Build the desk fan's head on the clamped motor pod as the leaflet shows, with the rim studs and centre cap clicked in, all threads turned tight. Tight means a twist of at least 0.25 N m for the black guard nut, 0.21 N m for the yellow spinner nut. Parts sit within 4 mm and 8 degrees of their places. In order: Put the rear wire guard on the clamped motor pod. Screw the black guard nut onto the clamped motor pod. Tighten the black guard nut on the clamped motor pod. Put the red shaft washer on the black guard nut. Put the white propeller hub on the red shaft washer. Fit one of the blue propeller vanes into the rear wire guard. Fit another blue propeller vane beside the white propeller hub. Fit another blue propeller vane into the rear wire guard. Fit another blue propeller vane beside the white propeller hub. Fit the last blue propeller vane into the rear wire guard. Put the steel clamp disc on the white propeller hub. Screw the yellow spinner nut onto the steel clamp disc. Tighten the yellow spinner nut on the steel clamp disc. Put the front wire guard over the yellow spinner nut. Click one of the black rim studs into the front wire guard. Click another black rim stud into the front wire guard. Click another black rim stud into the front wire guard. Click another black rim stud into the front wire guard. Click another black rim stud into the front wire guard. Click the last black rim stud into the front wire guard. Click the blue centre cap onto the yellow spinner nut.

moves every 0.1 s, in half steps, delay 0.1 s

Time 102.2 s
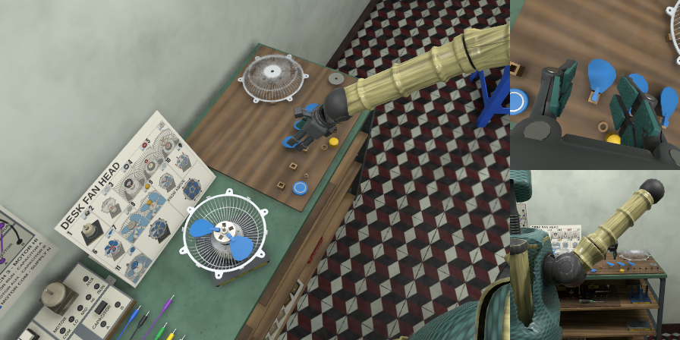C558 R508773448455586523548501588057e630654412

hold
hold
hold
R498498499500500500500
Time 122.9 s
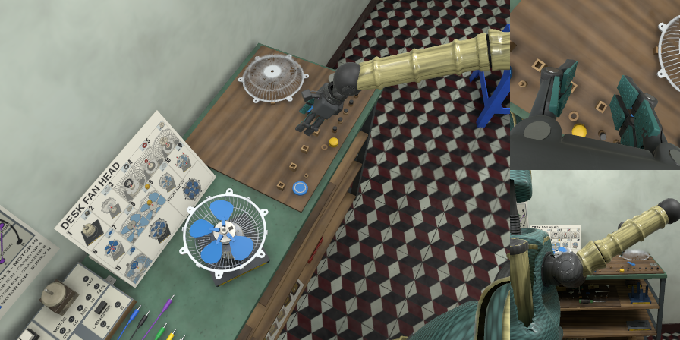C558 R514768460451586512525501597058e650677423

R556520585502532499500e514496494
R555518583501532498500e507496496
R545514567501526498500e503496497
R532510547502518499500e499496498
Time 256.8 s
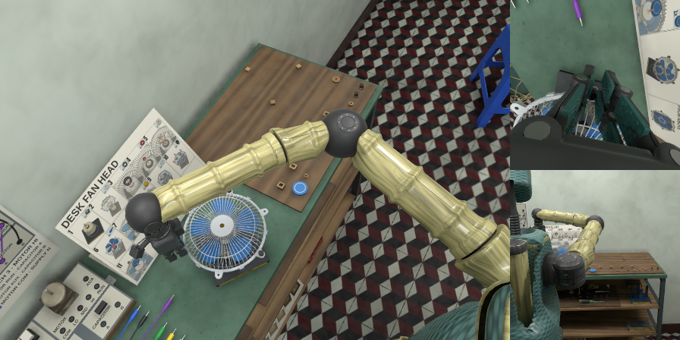C558 R421758351500600500457500590012e530708402

R502508501
R502502501500500500510
R502500501
hold
hold
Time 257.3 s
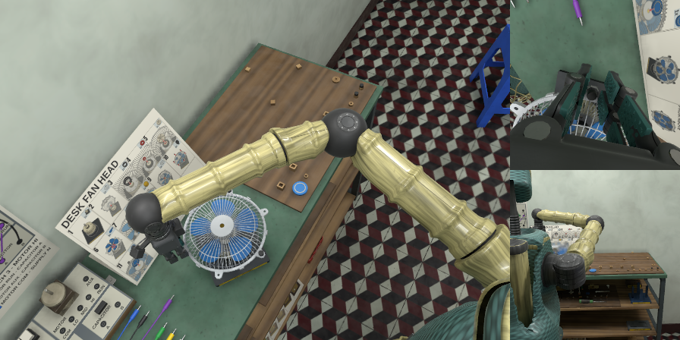C558 R421759352500600500457500590022e530708402

R498496499
R498482499
R502466501500500500515e502488499
R507456506500502500500e508484502
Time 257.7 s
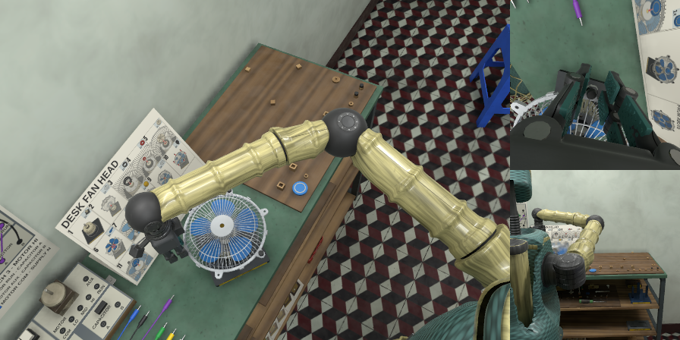C558 R421758352500600500457500590022e530707402

R513456514e515480506
R523462528500504500500e526482518
R536472540500506500500e539488530
R550484556500506500500e554492543
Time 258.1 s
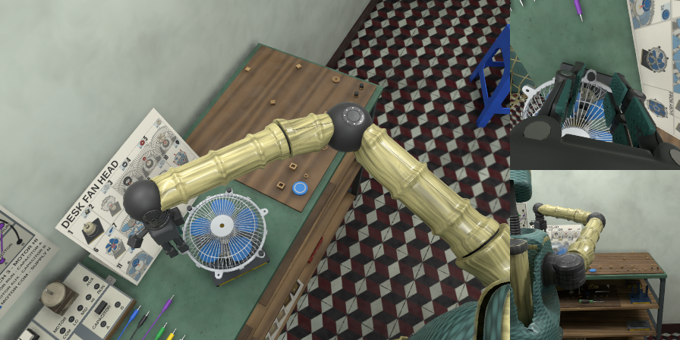C558 R424748355500600500459500591037e534704404

R560496566500506500500e564498550
R568500574500508500500e573504555
R571500579500510500500e578506554
R572500582499510498500e579504550
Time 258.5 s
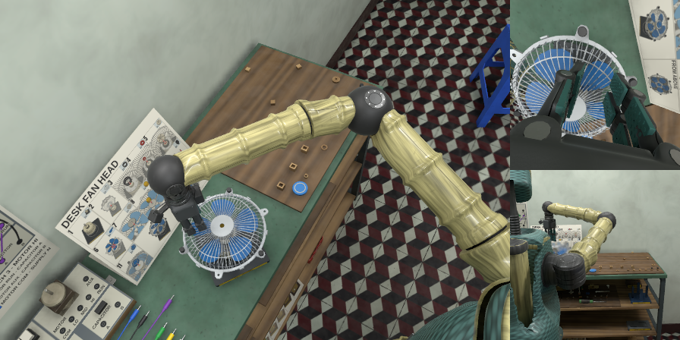C558 R434746367499600501463499593037e548703414

R574500582499510498500e582504547
R574502580501510498500e583506543
R574504580501510498500e582508539
R571508579500510500500e581512536
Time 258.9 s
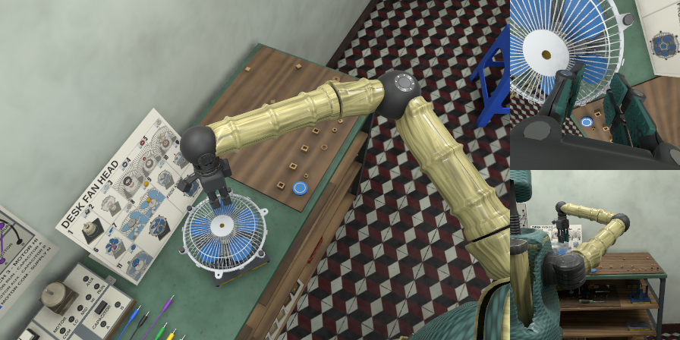C558 R452746387500600500471500596037e566704425

R572514582500510500500e584512533
R572518580501510498500e579518529
R571520579501510498500e580518526
R569522577501510498500e581514522
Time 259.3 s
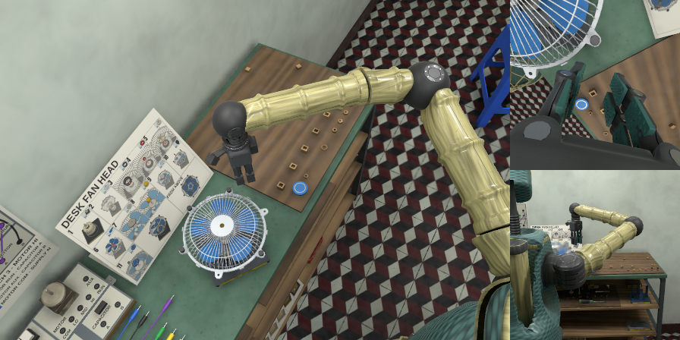C558 R468749405499600500478500598037e585707433

R571524579501510498500e580518519
R571524579500508500500e578522517
R571524577500508500500e580518513
R571524577501510498500e574518509
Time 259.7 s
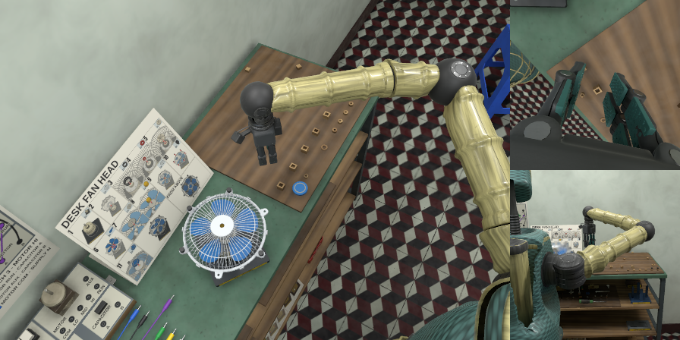C558 R483754422500600500485500599037e602711437

R571524577501510498500e573520507
R571526579500510500500e574520505
R571524579500510500500e572520502
R571524577501510498500e565518500
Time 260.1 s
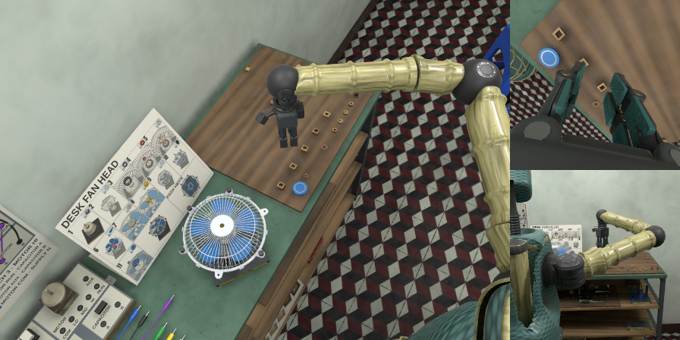C558 R499760440500600500492500600037e619716439

R571524577501510498500e563516498
R569522577500508500500e559514497
R571522577500508500500e556514495
R571524577502510499500e556516494
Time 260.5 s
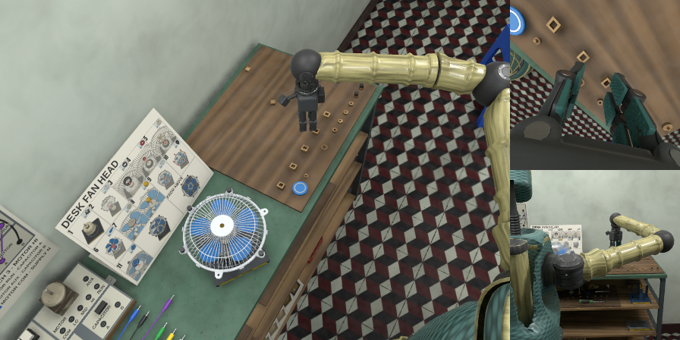C558 R512765455500600500499500600037e633720439

R571526577502510499500e550518494
R571524577500510500500e543514494
R571524577500510500500e544514492
R571524577502510499500e538510492
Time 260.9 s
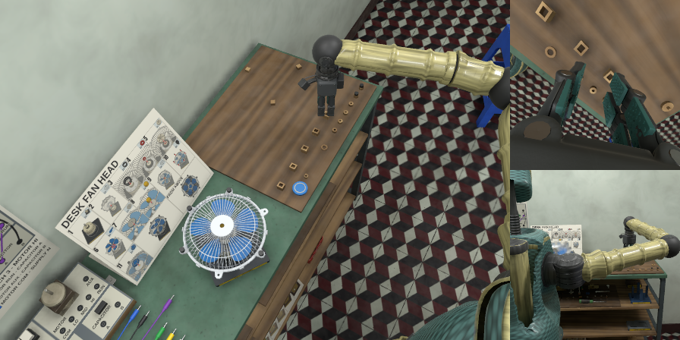C558 R530771475500600499507501600037e644723437

R571522577502510499500e533510493
R570522575500508500500e529510494
R567524572500508500500e524510495
R555518560502508499500e518506495
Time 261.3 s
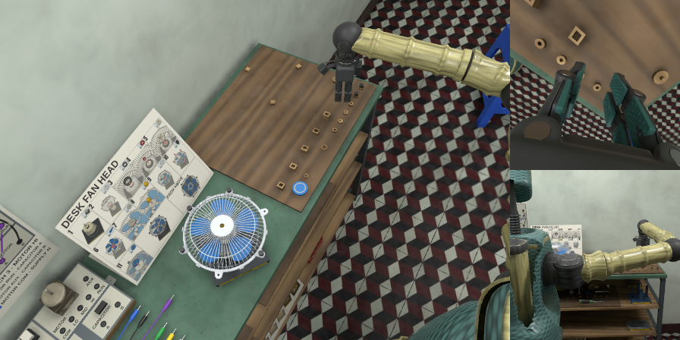C558 R545776493500600499514501599037e652725436

R540512543502506499500e511506497
R519504520
R505498506
hold
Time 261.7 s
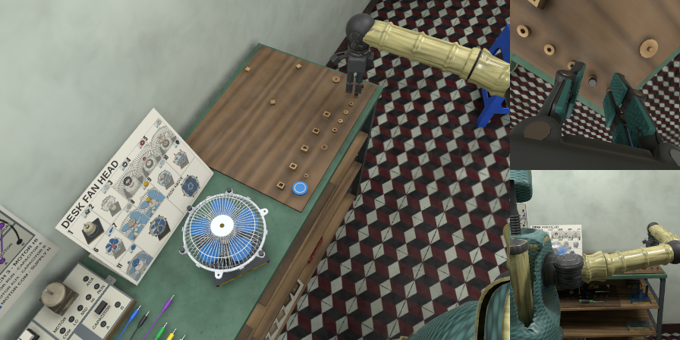C558 R554779503500600500518500598037e654727435

hold
hold
hold
R497496497
hold
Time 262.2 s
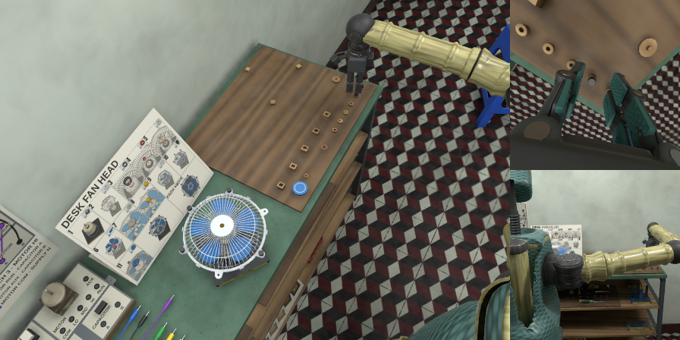C558 R554779503500600500518500598037e654727435

hold
hold
R497516497500500500488
R493534496
R492542498
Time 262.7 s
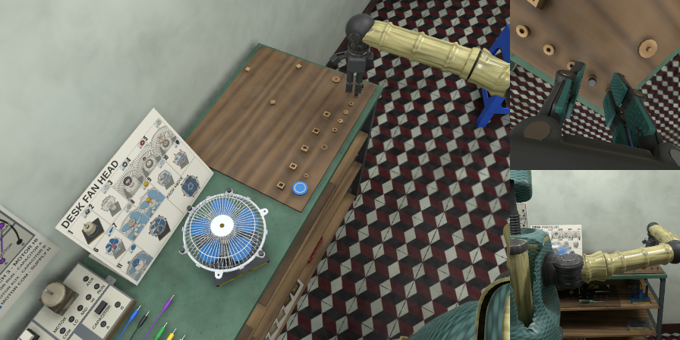C558 R554780503500600500518500598037e654727435

R496534499
R499520498
hold
hold
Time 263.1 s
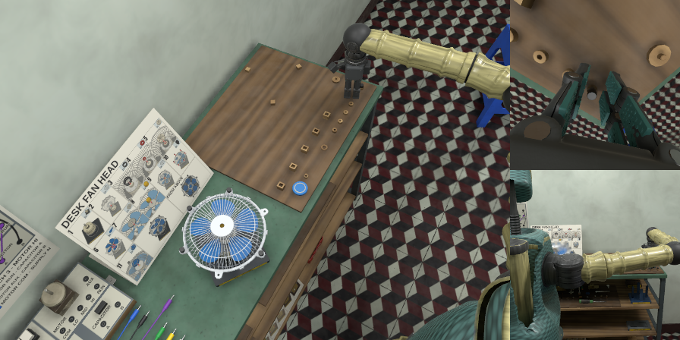C558 R553788502500600500518500598025e653729436

R501498498500500500474
hold
hold
hold
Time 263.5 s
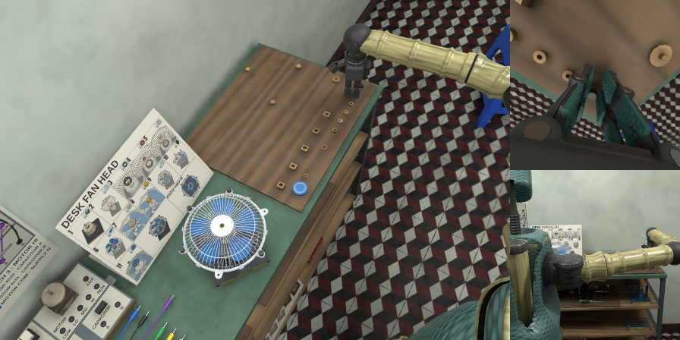C558 R553788502500600500518500598012e654729436

hold
hold
R498486499
R497474497
R493472488500498500500
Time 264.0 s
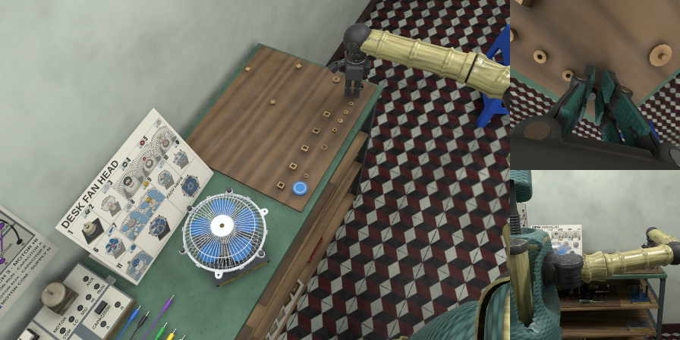C558 R553787502500600500518500598012e654728436

R485476475500494500500e502500499
R468478451500486500500
R454476428500480500500
R446472413500476500500e496492501
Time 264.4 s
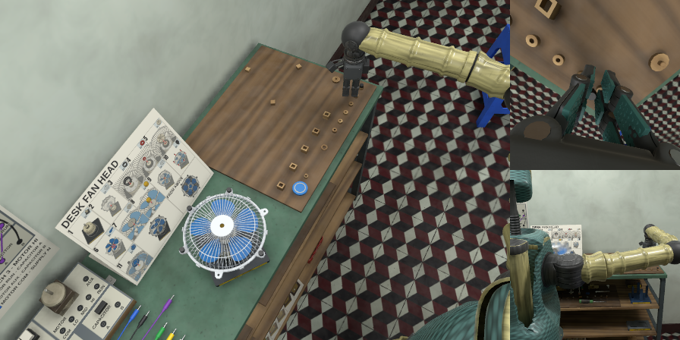C558 R551782499500600500515500599012e654727435

R442470406500474500500e489496503
R442472408498474499500e480492505
R442472408498474501500e476488505
R440470405498474501500e471486506
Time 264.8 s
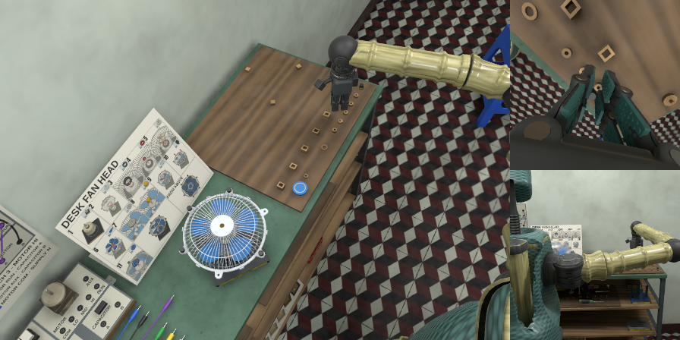C558 R539777480500600501496499600012e651725436

R441470403498474499500e467488507
R440470405498474499500e460486507
R440470407498474499500e458482507
R442470408498474499500e452482507
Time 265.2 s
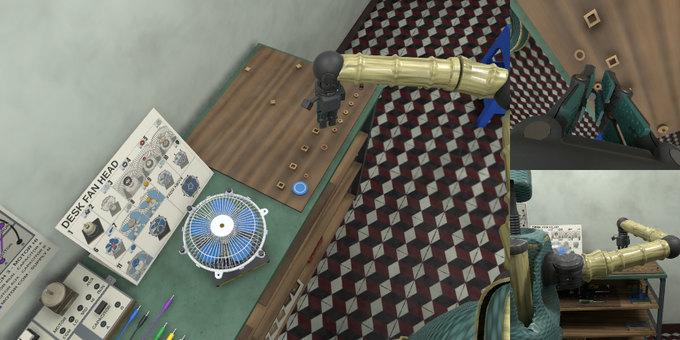C558 R526770457500600501475499597012e644722437

R442472406498474499500e452488507
R442472408499474502500e446484505
R442472408499474502500e443482504
R442472408498476499500e439480503
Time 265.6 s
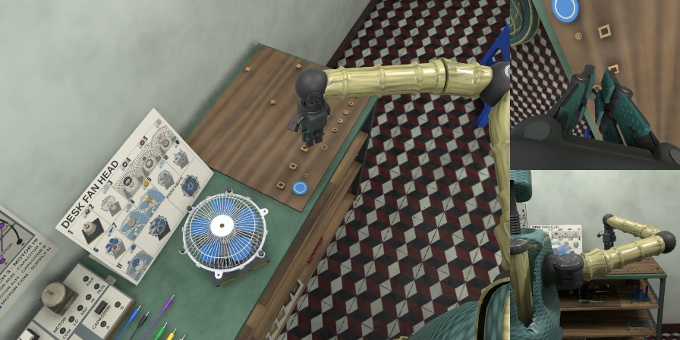C558 R513764436500600501456499590012e633719439

R442472408498474499500e433480501
R442472406500474500500e427484499
R442472406500474500500e426482497
R442472408498474499500e423478494
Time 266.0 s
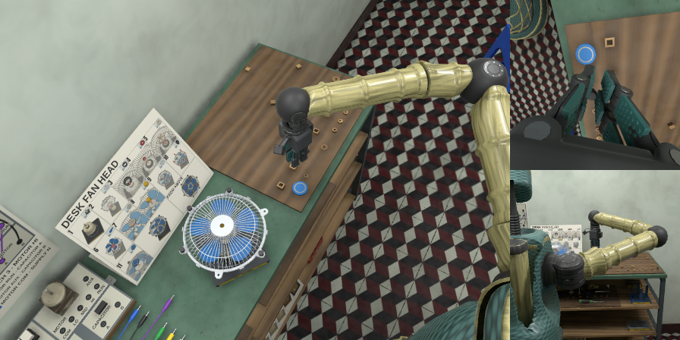C558 R501758416500600501439500580012e619714439

R442472408498476499500e421480491
R442472406499474502500e420476487
R444472406499474502500e419480485
R444470406499474502500e414478479
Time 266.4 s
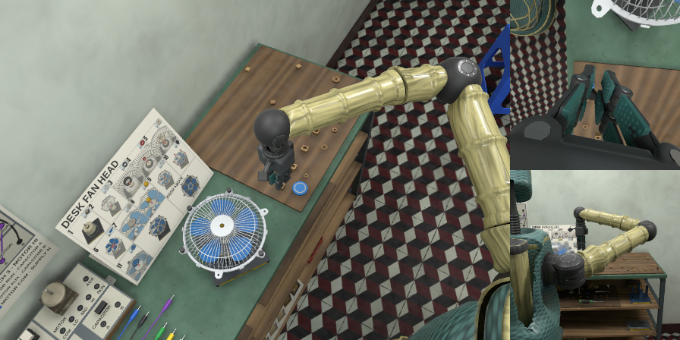C558 R489752396500600500425500566012e601709437

R442474408498474499500e415480477
R442476408498474499500e412480472
R440480405500474500500e410480467
R441486403499474502500e410488465
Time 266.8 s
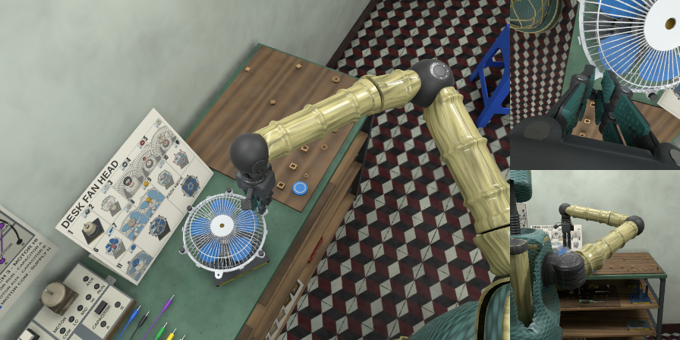C558 R476746375501600500413501550012e582705431

R441490403499474502500e411490461
R442494406499474502500e412492458
R444496406500474500500e415496456
R445502411500476500500e418494453
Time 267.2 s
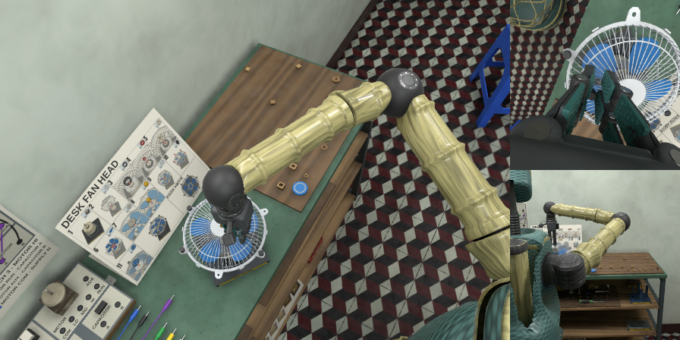C558 R464744354500600500405500532012e562702423

R450508416499478502500e428500456
R455520426499480502500e435510460
R462530437499482502500e444516465
R472538454499486502500e459520476
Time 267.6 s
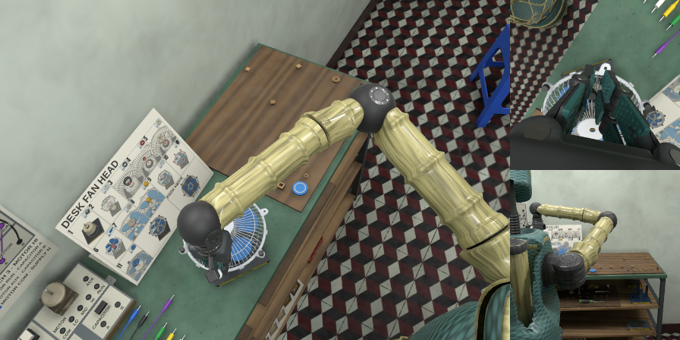C558 R453746336500600500401500515012e545702412

R483536472499492502500
R495522490
hold
hold
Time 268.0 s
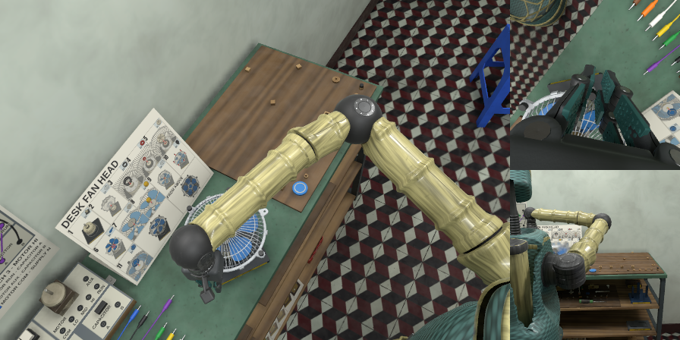C558 R449753329500600500400500508012e539705409

hold
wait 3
R502500501
hold
R500500500
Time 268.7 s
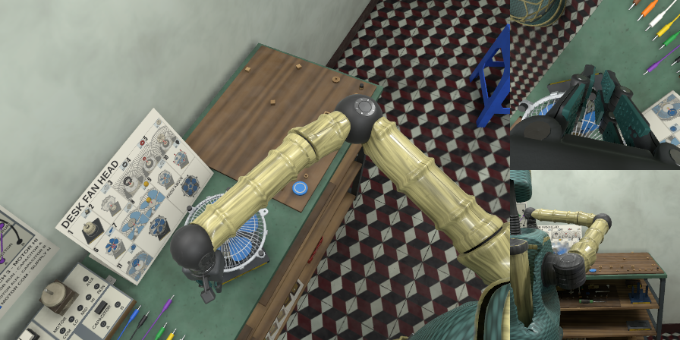C558 R449753329499600500400499508012e539705409

hold
hold
R501502502
R500502506
R502504509
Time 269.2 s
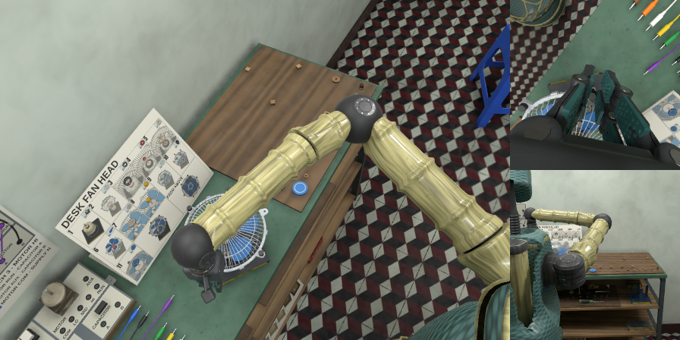C558 R449753330499600500400499508012e540705409

R501504511501500498500
R502506509
R501506504
R499508502
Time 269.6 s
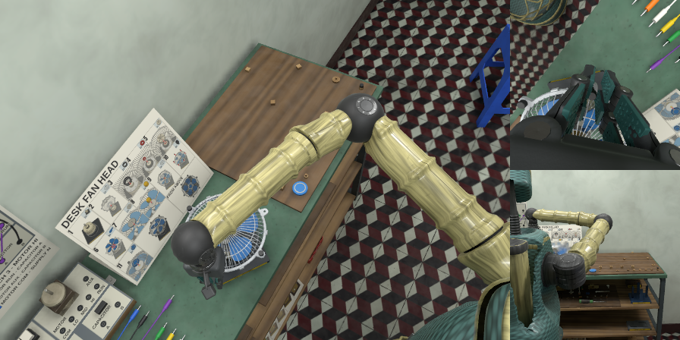C558 R449754332500600500400500508012e541705410

R500508500e498512501
R500510500
R500512500
R498514499
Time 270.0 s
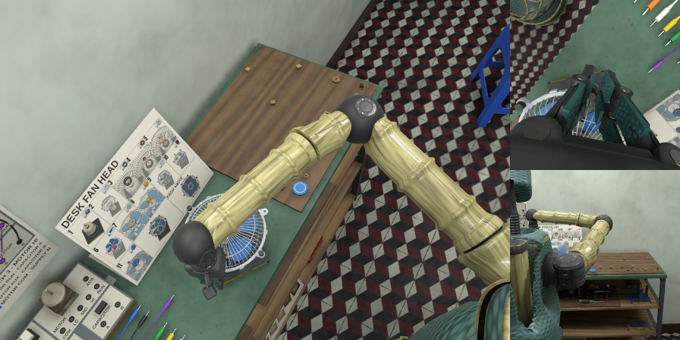C558 R449756332500600500400500508012e540707410

R498512499
R500510500
R500512500
R500516500
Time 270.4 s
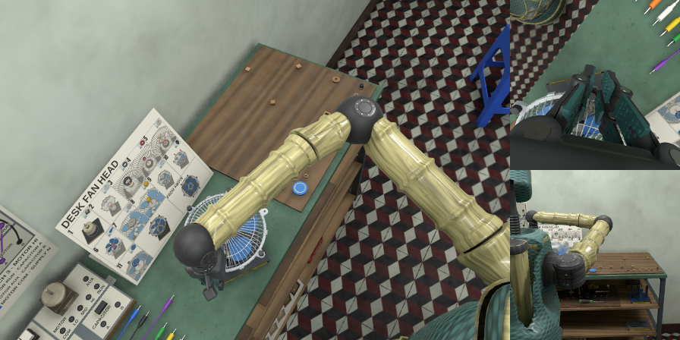C558 R449758332500600501400500508012e540708410

hold
hold
R499508502
R499502502498498499510
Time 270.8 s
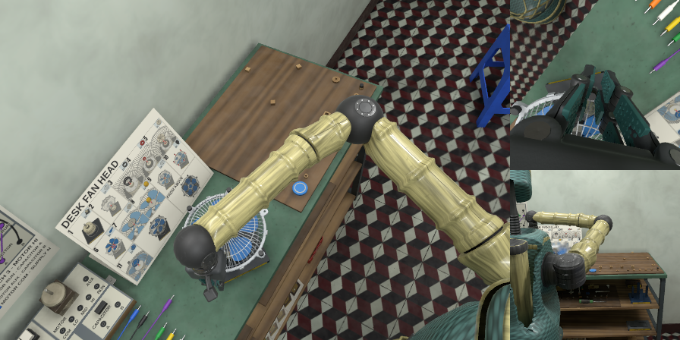C558 R449758332500600501400500508012e540707410

R499500502
hold
hold
R501496498
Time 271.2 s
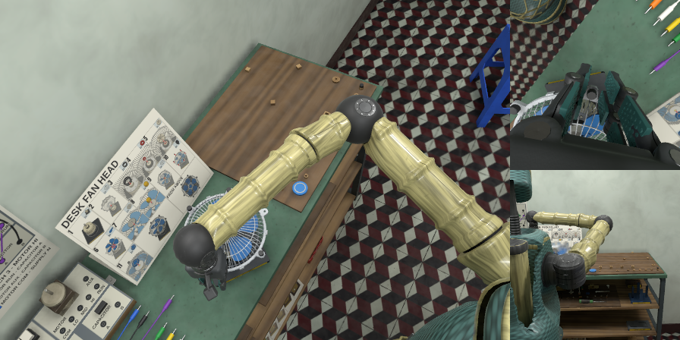C558 R449758332500600501400500508022e540707410

R501482498e500500500
R500466500500502500515
R505458506
R511458514500504500500
